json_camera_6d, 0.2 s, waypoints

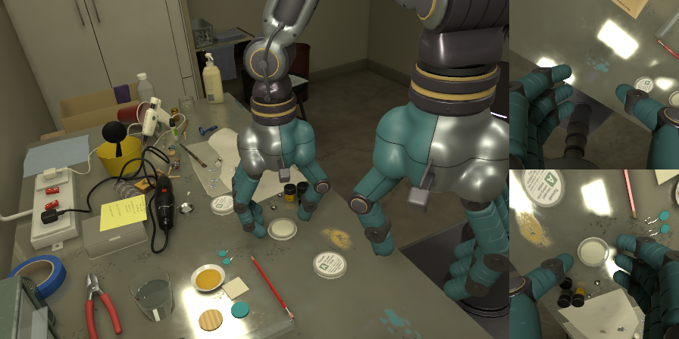R 57 95 863, 9 83 55, -99 12 -2, 72, tips 0 -51 232, 37 49 235, 0 49 235, -37 49 235. L 237 117 563, 10 83 55, -85 -21 49, 76, tips 0 54 232, 37 -50 235, 0 -51 235, -37 -50 234. Camera 610, -10 -83 -55
{"right": {"position": [0.057, 0.095, 0.863], "rotation": [0.086, 0.541, -0.837, -0.992, 0.120, -0.025], "gripper": 0.072, "thumb": [0.000, -0.051, 0.232], "index": [0.037, 0.049, 0.235], "middle": [0.000, 0.049, 0.235], "ring": [-0.037, 0.049, 0.235]}, "left": {"position": [0.237, 0.117, 0.563], "rotation": [-0.520, 0.516, -0.681, -0.847, -0.214, 0.486], "gripper": 0.076, "thumb": [0.000, 0.054, 0.232], "index": [0.037, -0.050, 0.235], "middle": [0.000, -0.051, 0.235], "ring": [-0.037, -0.050, 0.234]}}

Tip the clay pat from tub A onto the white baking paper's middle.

{"right": {"position": [0.057, 0.110, 0.871], "rotation": [0.086, 0.537, -0.839, -0.994, 0.105, -0.034], "gripper": 0.069, "thumb": [0.000, -0.048, 0.232], "index": [0.037, 0.048, 0.235], "middle": [0.000, 0.048, 0.235], "ring": [-0.037, 0.048, 0.235]}, "left": {"position": [0.237, 0.117, 0.563], "rotation": [-0.520, 0.516, -0.680, -0.848, -0.214, 0.486], "gripper": 0.076, "thumb": [0.000, 0.053, 0.232], "index": [0.037, -0.050, 0.235], "middle": [0.000, -0.050, 0.235], "ring": [-0.037, -0.050, 0.234]}}
